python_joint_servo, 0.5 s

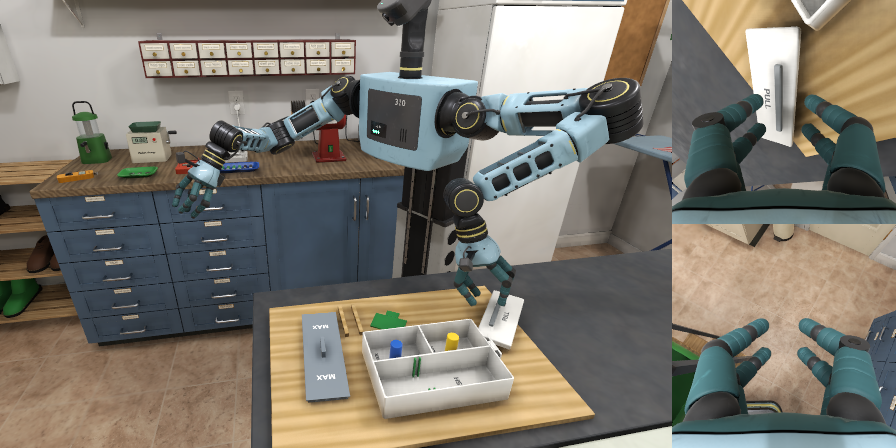R joints 46 39 -42 95 -146 75 -54, 641 -243 143, 64 -1 -77, -1 -100 0, 30, tips 19 -23 131, 19 23 131, -19 24 131, -19 -23 131. L joints 15 105 -44 135 -111 79 -27, 269 441 72, -12 35 -93, 30 -88 -38, 42, tips 19 29 131, 19 -29 131, -19 -29 131, -19 29 131. Torso joints 791. Base. Camera 938 747 571, -57 -69 -45, -77 64 0
right.servo_j([0.807, 0.688, -0.726, 1.654, -2.546, 1.306, -0.934])
right.gripper.move(0.030)
right.move_thumb(0.019, -0.023, 0.131)
right.move_index(0.019, 0.023, 0.131)
right.move_middle(-0.019, 0.024, 0.131)
right.move_ring(-0.019, -0.023, 0.131)
left.servo_j([0.265, 1.838, -0.773, 2.350, -1.940, 1.374, -0.474])
left.gripper.move(0.042)
left.move_thumb(0.019, 0.029, 0.131)
left.move_index(0.019, -0.029, 0.131)
left.move_middle(-0.019, -0.029, 0.131)
left.move_ring(-0.019, 0.029, 0.131)
torso.move(0.791)
base.move(0.000, 0.000, 0.000)

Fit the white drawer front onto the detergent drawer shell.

right.servo_j([0.808, 0.687, -0.727, 1.653, -2.546, 1.306, -0.935])
left.servo_j([0.230, 1.805, -0.801, 2.316, -2.001, 1.348, -0.472])
base.move(0.000, 0.000, -0.001)
